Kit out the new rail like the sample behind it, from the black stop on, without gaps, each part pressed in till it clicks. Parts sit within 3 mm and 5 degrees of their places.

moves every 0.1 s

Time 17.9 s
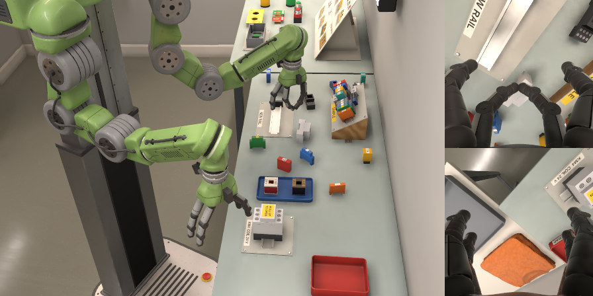C538 R484741485500600500579500561126t518426647i518574647m482574647r482426647e422703525 L544766646500600501586500551114t518566647i518436647m482493648r482507648e473728629

L522505469499456499500
L521510471500457499500
L517516475500462499500
L513519481499470499500
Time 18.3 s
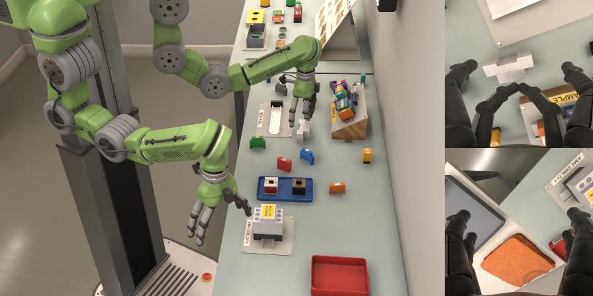C538 R484741485500600500579500561126t518426647i518574647m482574647r482426647e422703525 L553770634500600501541499591114t518566647i518436647m482493648r482507648e478725627

L508515487499480499500
L504509493500488499500
L501504497
hold
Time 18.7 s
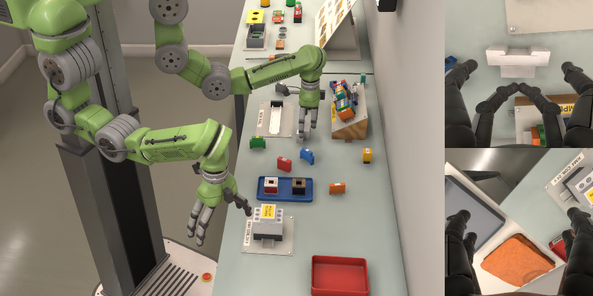C538 R484741485500600500579500561126t518426647i518574647m482574647r482426647e422703525 L556775630500600501521499598114t518566647i518436647m482493648r482507648e480726626

L499499500499500500500
hold
L499499500500500500500
L499500500t500486500i500504500
